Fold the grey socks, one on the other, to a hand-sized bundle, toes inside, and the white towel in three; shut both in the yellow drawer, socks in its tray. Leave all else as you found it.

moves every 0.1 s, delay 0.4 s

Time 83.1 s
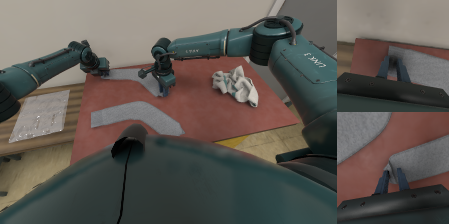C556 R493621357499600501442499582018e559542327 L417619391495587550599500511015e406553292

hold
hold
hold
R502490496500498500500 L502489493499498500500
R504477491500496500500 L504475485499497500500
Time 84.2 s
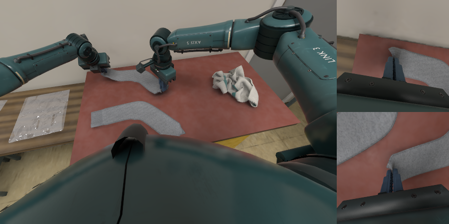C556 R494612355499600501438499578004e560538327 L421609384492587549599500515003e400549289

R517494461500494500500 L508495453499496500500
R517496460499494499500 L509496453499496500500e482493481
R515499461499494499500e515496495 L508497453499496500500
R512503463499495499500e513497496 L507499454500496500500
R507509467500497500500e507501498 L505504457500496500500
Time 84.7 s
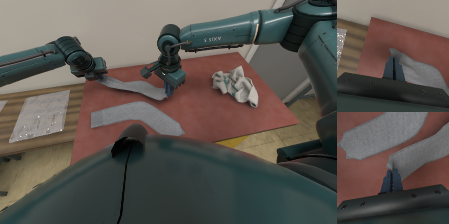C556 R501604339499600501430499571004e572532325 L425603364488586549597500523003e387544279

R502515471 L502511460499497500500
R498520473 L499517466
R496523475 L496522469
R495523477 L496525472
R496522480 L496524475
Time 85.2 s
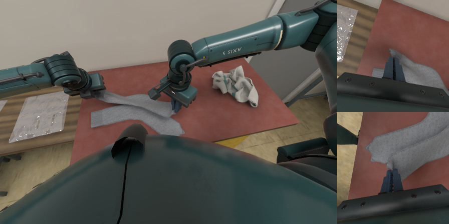C556 R507606320500600501424499565004e580531322 L428603340486586548596500529003e378542269

R497519484 L496521479
R498516488500500500531 L496517483500500500532
R498509493 L498511490
R499504497
hold
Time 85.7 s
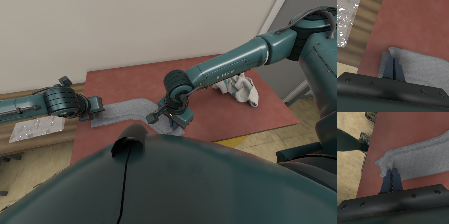C556 R505617308500600500424499565004e575537324 L426614325485587547596500530003e374547260

hold
hold
R500497501 L500497499499500500500
R500486501501500502500 L501483491495500499500
R501475500503500504527 L499469483491499497500
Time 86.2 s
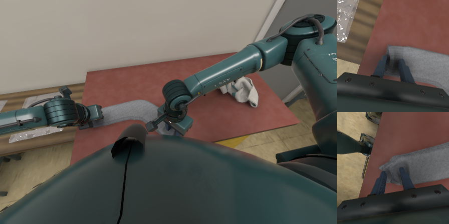C556 R504620305500600500424499565035e573541324 L426618322485587547596500530035e372549257

R507474497505500505500 L483464482489499497500
R513481495505500505500 L465467485488500497500
R510491496 L452471488488500496500
R504497498 L446472489488500496500
R500500500500500500500 L444473489488500496500
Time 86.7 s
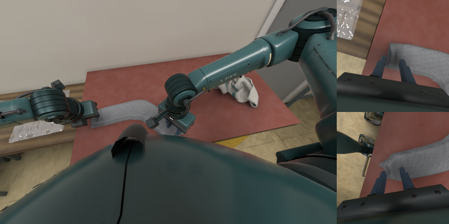C556 R505613305496600503424495565040e575538324 L425609317487591540595500530035e371545255

Re500500501 L449475490489500496500e496489475
L467484493493500498500
hold
hold
hold
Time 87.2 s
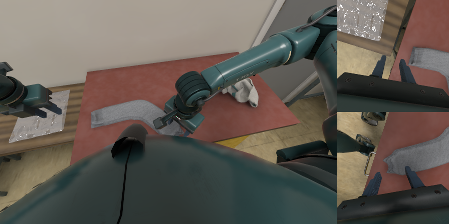C556 R508610304492599507424489565062e582535322 L399594311494598520595500530035e365537236

hold
L500500500
R500508501
R501521501e497508501
R501528501
R500525501
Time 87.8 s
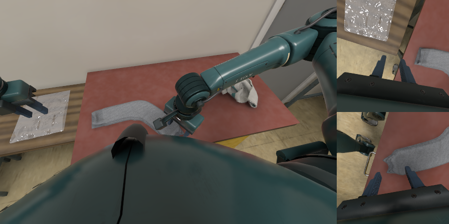C556 R508611304492599507424489565062e582536322 L394593310495599516595500530035e365536233

R500517500
R500511500
R499506501500500500460
R496506503501500501460
R492506507502500503460
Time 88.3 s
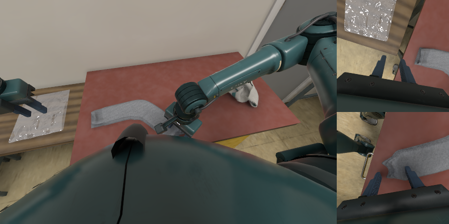C556 R508619305492599507424489565062e581540322 L394592310494599516595501530035e365536233

R488505511504500506460
R487505512505500507460
R489505510505500506490
R490505509505501506490
R491505507505501506493
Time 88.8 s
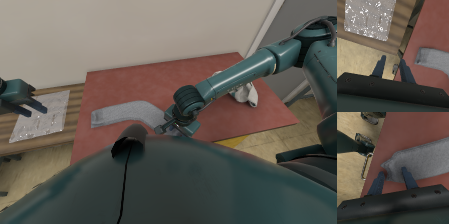C556 R508621305494600506424492564043e579541323 L394591310494598516595501530035e365536233

R493506506504500505490
R493506506503500504494
R497506503501500502494
R496505504501500502495
hold
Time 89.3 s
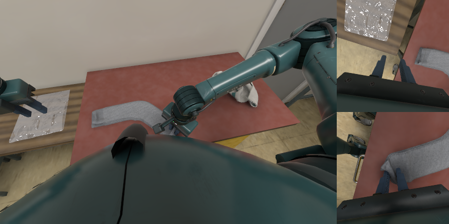C556 R504620308486598512425481563012e580542323 L394591310494598516595501530035e365536233

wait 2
R498505502500501501490
R493494504500497500500
R484474506499490499500
R475458507498484498500
R468454508498483497500
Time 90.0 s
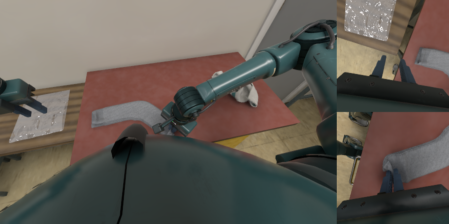C556 R503621309484598514425478563006e580542322 L394591310494599516595501530035e365536233

R461461510498482497500
R455468512499482496500e458479507
R451475514499482497500e451485504
R448482515499483497500 Le500499500
R448492515499483497500
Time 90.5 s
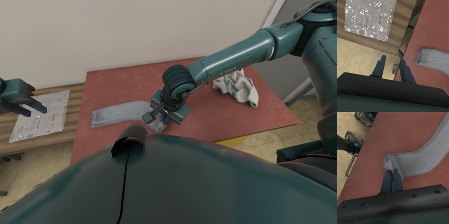C556 R494607312484598509415481549005e573533324 L394591310494599516595501530035e365536233

R447500516500482497500
R448511515500482497500
R450519515501483497500
R457527513501483497500
R467530511502483497500
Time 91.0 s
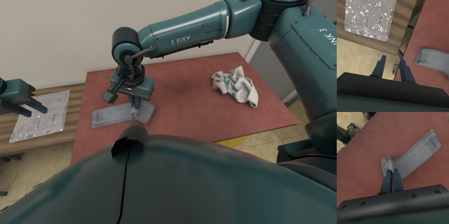C556 R468596319489599502403489520005e548527326 L394592310494599516595501530035e365536233

R476531508502482497500
R483532507502482497500
R490526505502486497530
R496514503
hold
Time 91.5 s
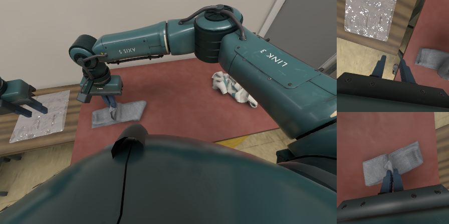C556 R445606326495600499401495489005e521537319 L394592310494599516595501530035e365536233

hold
hold
hold
R502489500500501500500
R504470501500503500500
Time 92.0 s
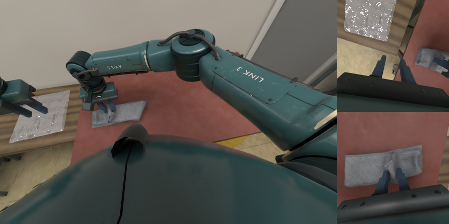C556 R440615328499600501404499470027e512543314 L394592310494599516595501530035e365536233

R516460505500504500500 L514500504499501500525
R536465510499504500500 L538500513497503500500
R553473515499504500500 L558500520496505501500
R560477517499505500500 L564500522496505502500
R561479515500505500510 L563501520496505501500
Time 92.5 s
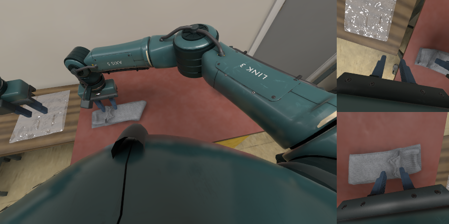C556 R441610328499600501404499472035e514540315 L394592310494599516595501530035e365536233

R562481514500505499500 L562502520496505501500
R565483514499504499500 L563504520496505501500
R565485512499504500500 L561507520496505501500
R566486510500505500500e538496498 L561513519496505501500e545492550
R566488508500505499500e559492488 L561518518496505501500e550494547
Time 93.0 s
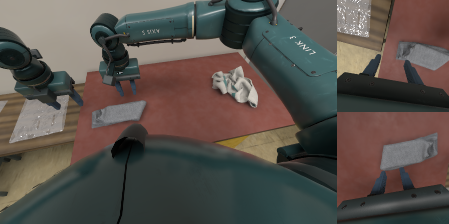C556 R465595335498600501402499480035e540529325 L420592319494599510597504523060e372537258

R568489507499504500500e563493482 L560521519496506502500e555504540
R568489507499504500500e560495478 L560524518496506501500e557514535
R566490506499505499500 L546521513497504501500e546513524
R566489506500505499500 L523511507499502500500
R552491505500504500500
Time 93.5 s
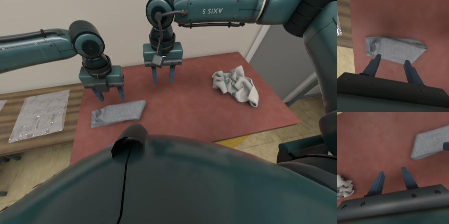C556 R499586341499600501401499488045e572524324 L452597329491600503599508514060e394535286

R526496502
L499500500
hold
hold
L499517499
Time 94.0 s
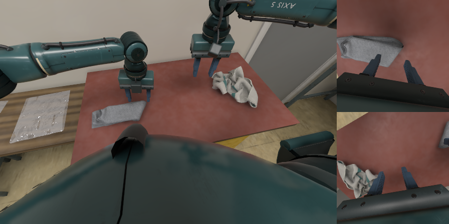C556 R531582344498600501400498496045e600524311 L471606334489599499599511507060e412541297

L497534499
L497536499
L499526500
L500515499
L499508500501500501460
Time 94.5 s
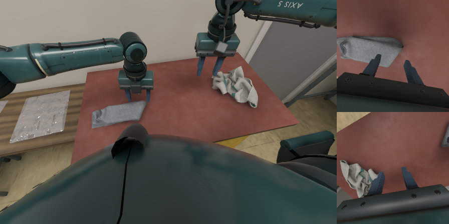C556 R533581344499600501400499497045e601524310 L470608334490599499599510507060e412542296

L496503500500500501460
L493501499500500501460
L492500499500500501460
L492500499500500502490
L492501499500500503490
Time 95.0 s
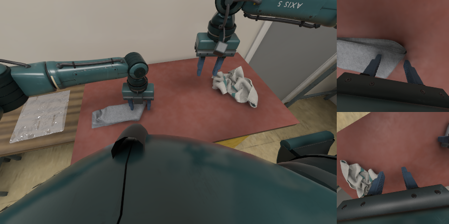C556 R533581344499600501400499497045e601524310 L470620334489599499599511507054e413548296

L491501500500500503490e499495501
L491501500499500503490
L491501500499500503491
L494501500500500502492
L497501499500500501494
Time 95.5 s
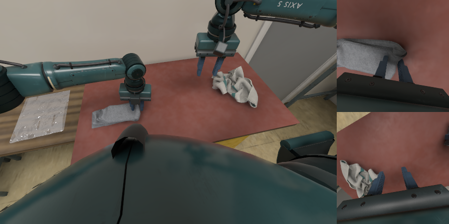C556 R533581344499600501400499497045e601524310 L466620333486599499599514507024e411548295

L499501499500500500495
L499502500500500500495
L499502500500500500495
L499502500499500500495
hold
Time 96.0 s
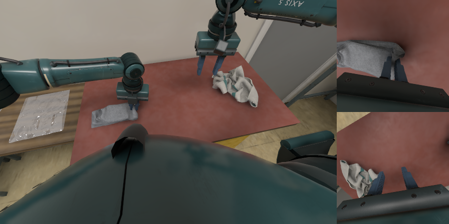C556 R533581344499600501400499497045e601524310 L463619333483598499598517507010e410546295

L500501499
hold
hold
L494487498500498496500
L488472497501497492500
L482464495501496489500
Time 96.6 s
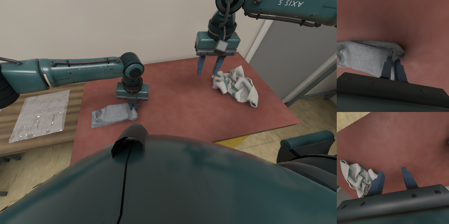C556 R533581344499600501400499497045e601524310 L463619333483598499598517506010e410546295

L478467493501496489500
L473472493501496490500
L469477492501496490500
L466485490501496490500e464495466
L463493489501496490500e465498462
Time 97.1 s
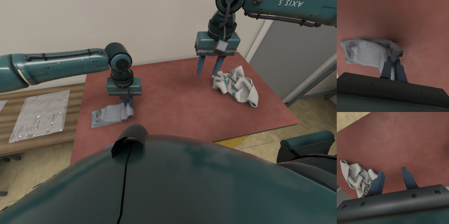C556 R533581344499600500400499497045e601524310 L458610332492600500599508510009e401542291

L463502490502496490500e469503461
L465511490502496490500
L471519492502496490500
L478522494502496490500
L485523496502496490500
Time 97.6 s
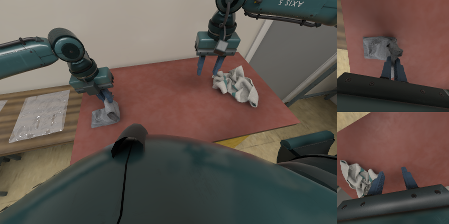C556 R533581344499600500400499497045e601524310 L442599327510599502598489517009e382539274

L490521497503497491531
L495514499502498495500
hold
hold
L500500500500500500500
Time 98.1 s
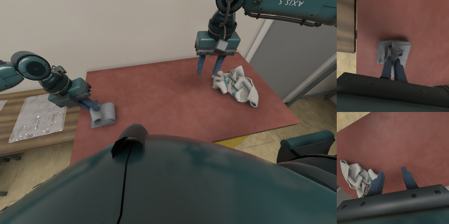C556 R533580344499600501400499497045e601524310 L429608324528596507593471524009e372544257

R500500500
R498500500 L499497500500501500500
R485500497 L496481499499508504500
R470500494500499499500 L496464498498515509505
R461499493 L512458500498519512500
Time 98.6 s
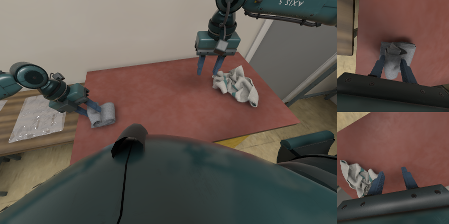C556 R533580344499600501400499497045e601524310 L427612323533594509591466525040e371546255

R463499493499500499500e469493517 L532460504499520512500e518479539
R477500496 L546462507500520512500e527477547
R492500498500500500500 L551463508500520512500
L553464508501520512500
L550466507502518511500
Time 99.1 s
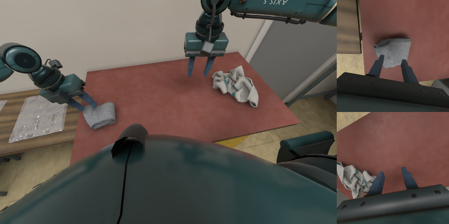C556 R523580342500600501400500496045e593523315 L428600323524597503597476509045e373542259

L532479504502511507500
L512492501
L500500500500501500500
hold
hold
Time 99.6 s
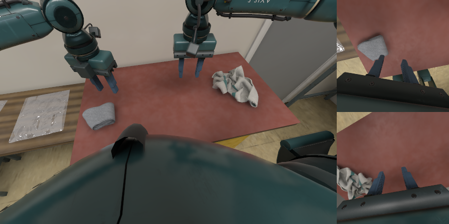C556 R517581341500600500400500496045e588522317 L453581327502600499596497474045e390530282

hold
hold
B500499500
B500496500
B500493500
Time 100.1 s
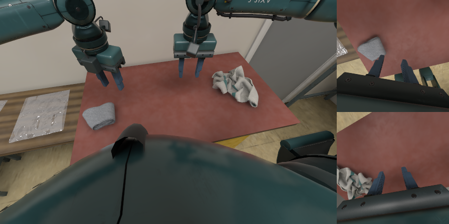C556 R517580341500600500400500496045e588522317 L456579327500600500595500470045e393529285

B500489500
B500485500
B500482501
B500479501
B500475500
B500472500
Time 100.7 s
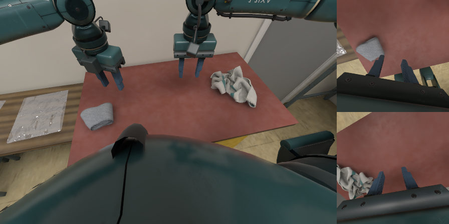C556 R517580341500600500400500496045e588522317 L456579327500600500595500470045e393529285

B500469500
B500467501
B500465501
B500464501
B501462500
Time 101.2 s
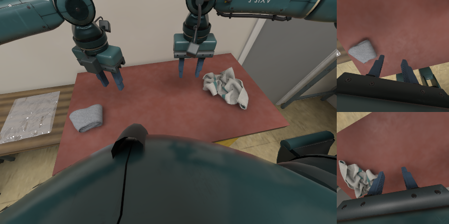C556 R517580341500600500400500496045e588522317 L456579327500600500595500470045e393529285

B501461500
B500460500
B500459501
B500459501
B500460501
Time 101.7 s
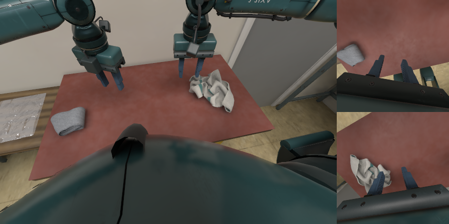C556 R517580341500600500400500496045e588522317 L456579327500600500595500470045e393529285

B500461500
B501462500
B501463501
B500465501
B500467500
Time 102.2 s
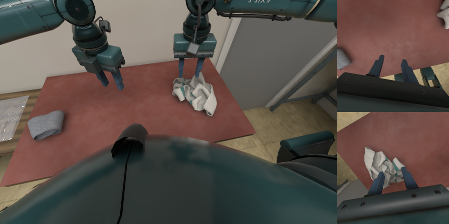C556 R517581341500600500400500496045e588522317 L456579327500600500595500470045e393529285

B500469500
B500472501
B500475501
B500478500
B500482500
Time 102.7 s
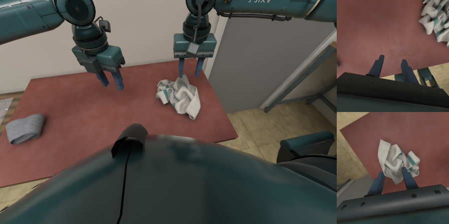C556 R517580341500600500400500496045e588522317 L456579327500600500595500470045e393529285

B500485500
L499500500 B500489500
B500492500
hold
hold
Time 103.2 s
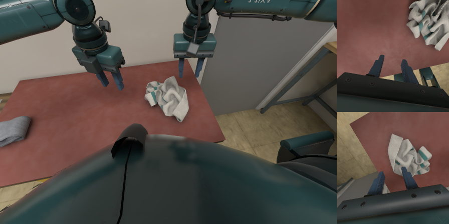C556 R517580341500600500400500496045e588522317 L456579327500600500595500470045e393529285

hold
R493510515500501512500 L521508498500503501505
R487519530499502525500 L543516495500505502500
R486525539499502531500 L554520494501506502500
R485524539500502532500 L553519495501506502500
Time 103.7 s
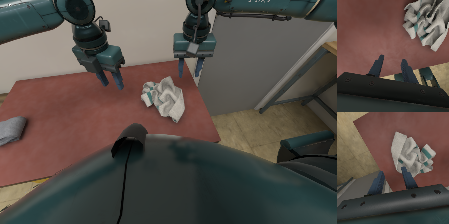C556 R517580341500600500400500496045e588522317 L456579327500600500595500470045e393529285

R484523538500502531500 L551520494501507501500e542505521
R486521536501502529500 L552520494501507501500
R492514524501502519500 L552519494501507501500
R497505510501501508500 L552519494501506502500
L551519494501506502500
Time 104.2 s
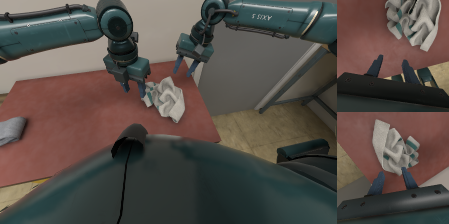C556 R511589354463593499407463498045e595534315 L475586325497600501593503462050e407532294

L548518494501506501500
L531512496501504500500
hold
R500500500
hold
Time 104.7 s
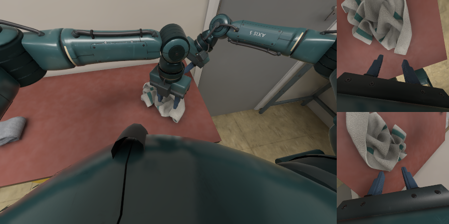C556 R507595364439579500421439500045e596544314 L502597322494600503587507452050e432536302

hold
hold
R492514500 L500516500
R485527501500501501500 L500531501e502515499
R484528500 L500538501e504517499
